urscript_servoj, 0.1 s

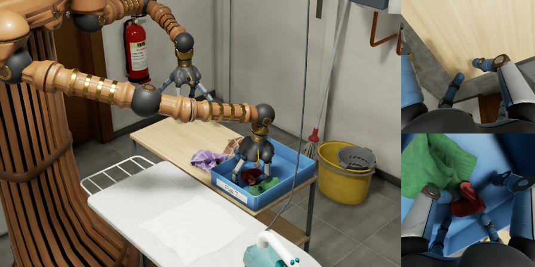R joints -9 76 -93 28 95 -80 -116, 805 105 892, -15 8 -99, -87 46 17, 73, tips 0 -33 178, 77 0 179, 0 59 179, -77 0 179. L joints 92 82 -107 137 72 -85 129, 416 412 979, 0 0 -100, -15 -99 0, 34, tips 0 27 179, 146 0 157, 0 -27 179, -146 0 158. Torso joints 411. Base. Camera 1269 -1575 2124, -32 80 -52, 93 36 -2
servoj([-0.1521, 1.3211, -1.6189, 0.4944, 1.6513, -1.3956, -2.0224]) # right
rq_move(160) # right
set_thumb([0.000, -0.033, 0.178]) # right
set_index([0.077, 0.000, 0.179]) # right
set_middle([0.000, 0.059, 0.179]) # right
set_ring([-0.077, 0.000, 0.179]) # right
servoj([1.6036, 1.4311, -1.8628, 2.3965, 1.2544, -1.4813, 2.2451]) # left
rq_move(211) # left
set_thumb([0.000, 0.027, 0.179]) # left
set_index([0.146, 0.000, 0.157]) # left
set_middle([0.000, -0.027, 0.179]) # left
set_ring([-0.146, 0.000, 0.158]) # left
set_torso([0.411])
set_base([0.000, 0.000, 0.0000])

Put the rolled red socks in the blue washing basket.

servoj([-0.1505, 1.3199, -1.6176, 0.4947, 1.6529, -1.3978, -2.0235]) # right
rq_move(157) # right
set_thumb([0.000, -0.035, 0.179]) # right
set_middle([0.000, 0.060, 0.179]) # right
rq_move(210) # left
set_ring([-0.146, 0.000, 0.157]) # left
set_base([0.000, 0.000, -0.0004])
